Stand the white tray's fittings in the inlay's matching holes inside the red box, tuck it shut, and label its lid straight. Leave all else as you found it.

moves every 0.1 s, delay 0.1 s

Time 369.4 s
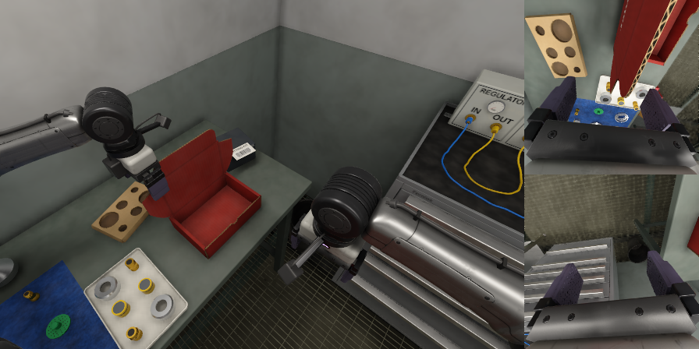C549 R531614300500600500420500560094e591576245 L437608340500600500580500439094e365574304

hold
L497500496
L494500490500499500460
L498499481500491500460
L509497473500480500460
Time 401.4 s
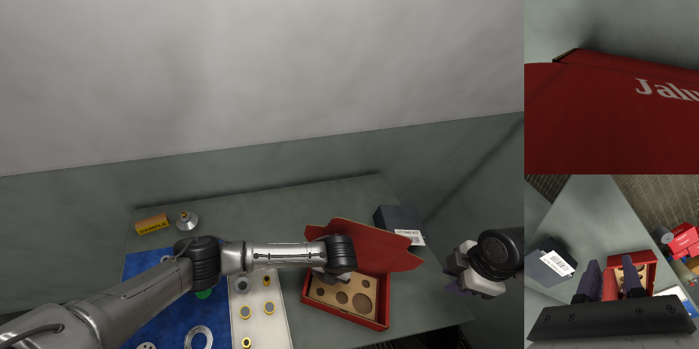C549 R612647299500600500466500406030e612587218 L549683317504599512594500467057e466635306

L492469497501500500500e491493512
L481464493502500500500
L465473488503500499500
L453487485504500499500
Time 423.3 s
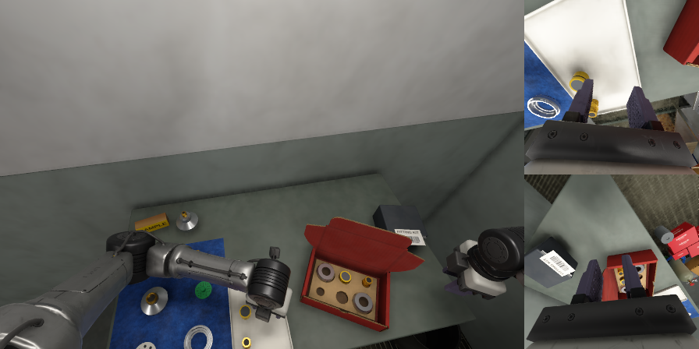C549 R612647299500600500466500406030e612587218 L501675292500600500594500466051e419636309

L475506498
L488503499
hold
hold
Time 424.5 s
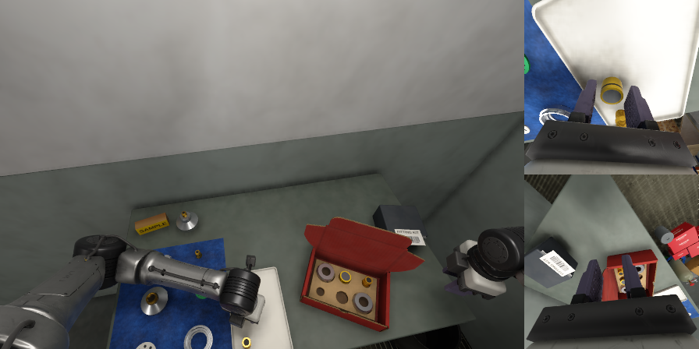C549 R612647299500600500466500406030e612587218 L491685291500600500594500466034e411636306

L500501500
L500501500
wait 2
L500493500
L503484500
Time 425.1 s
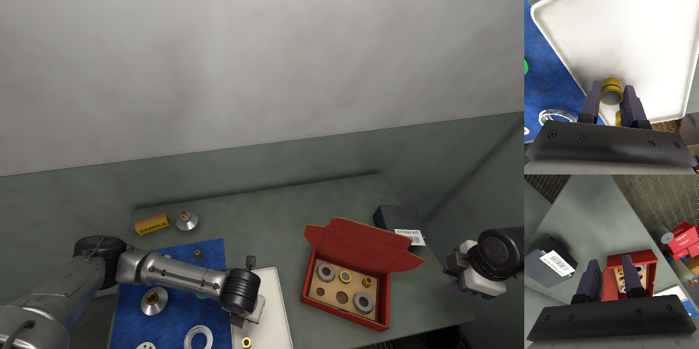C549 R612647299500600500466500406030e612587218 L491684291500600500594500466029e411636306

L517475503e518497510
L532471505
L544473507
L549477507
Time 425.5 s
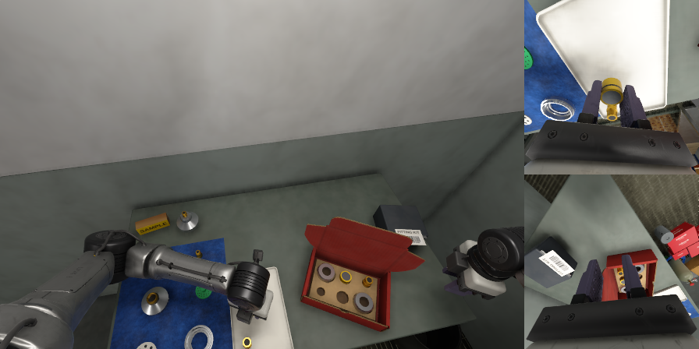C549 R612647299500600500466500406030e612587218 L500674292500600500594500466029e424636310

L551479507e554495511
L551481507e553487514
L552487508e552488508
L553493508
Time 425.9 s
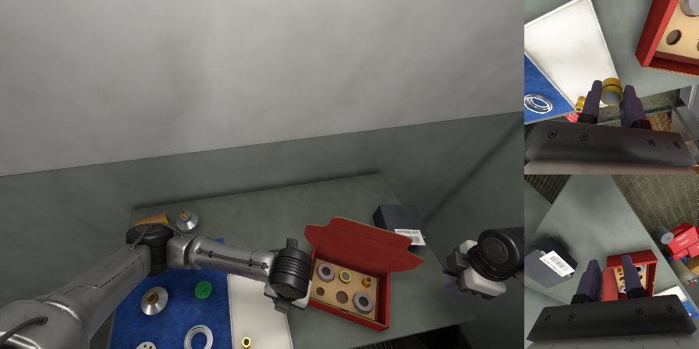C549 R612647299500600500466500406030e612587218 L522665296499600500594500466029e447632314

L554500507
L554504507
L553507507
L549511507
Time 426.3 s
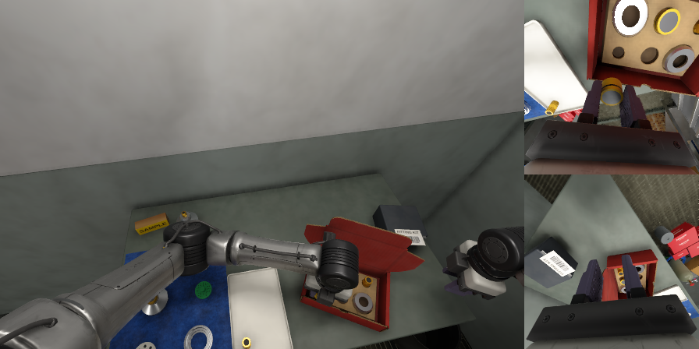C549 R612647299500600500466500406030e612587218 L545665299499600500594501466029e468629311

L535521505
L518530503
L505530502
L500523501
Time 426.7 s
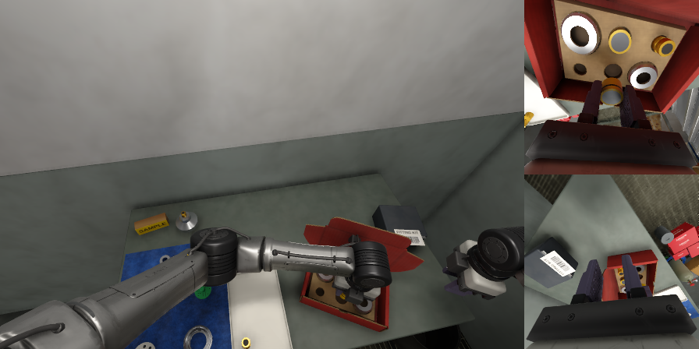C549 R612647299500600500466500406030e612587218 L558675301499600500594501467029e477630306

L499513500
hold
hold
hold
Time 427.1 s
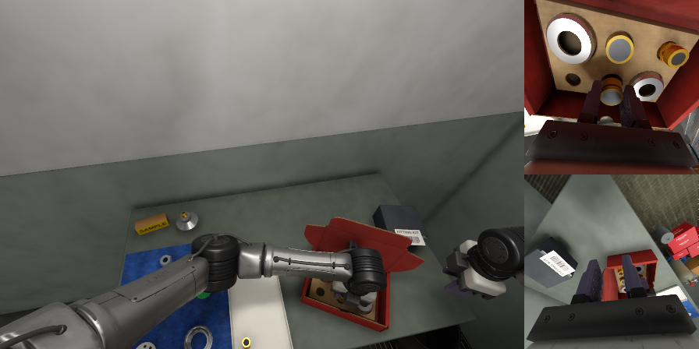C549 R612647299500600500466500406030e612587218 L558679301500600500594500466029e477631305

L500503500
L500506499
L500509498
L500509499
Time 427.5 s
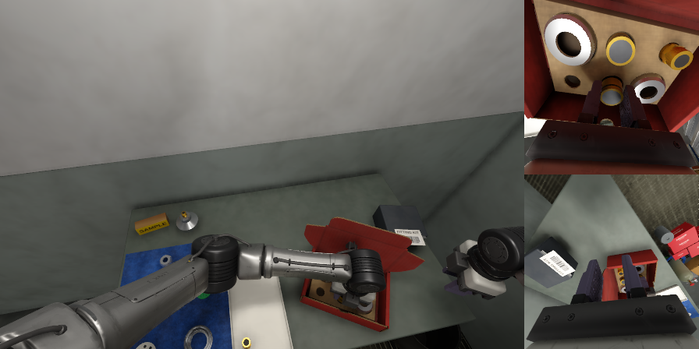C549 R612647299500600500466500406030e612587218 L558682300500600500594500467029e477632304

L500507500
L500504500500500500510
L500502500500500500508
L500502500
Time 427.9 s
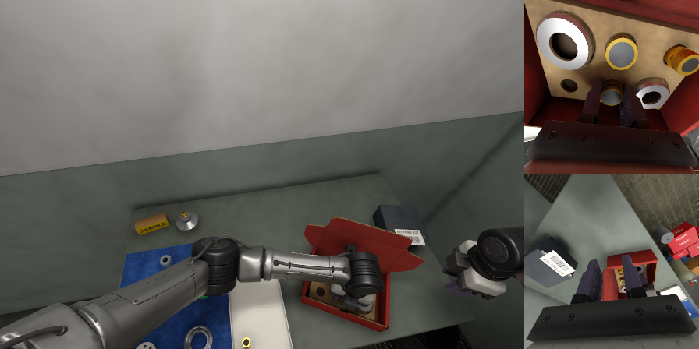C549 R612647299500600500466500406030e612587218 L558684300500600500594500467030e477632303

L500501500
hold
hold
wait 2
L500491500
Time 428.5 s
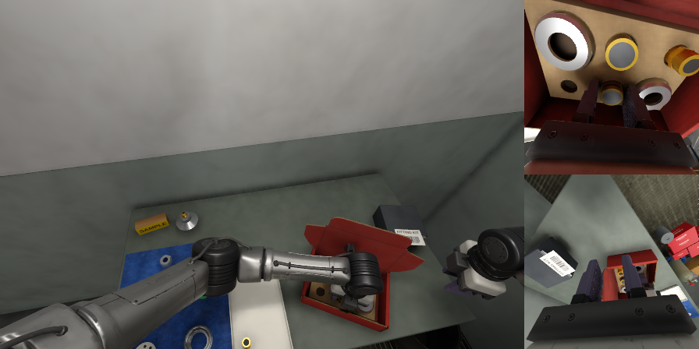C549 R612647299500600500466500406030e612587218 L558684300500600500594500467037e477633303

L499481499500500500504e498493508
L491471497
L479467492
L464476486500500500500
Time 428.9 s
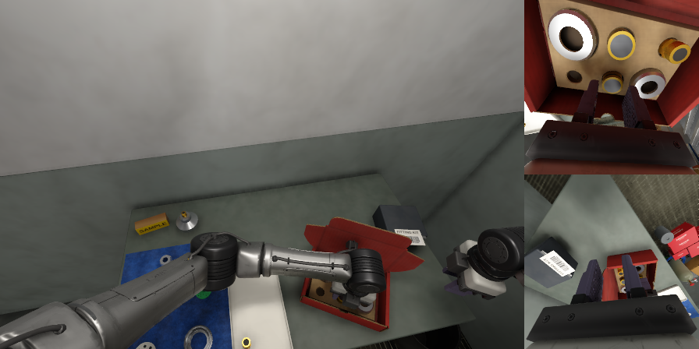C549 R612647299500600500466500406030e612587218 L556675299500600500594500467037e473631307

L452490480
L446497478
L446498477e455509505
L447500478
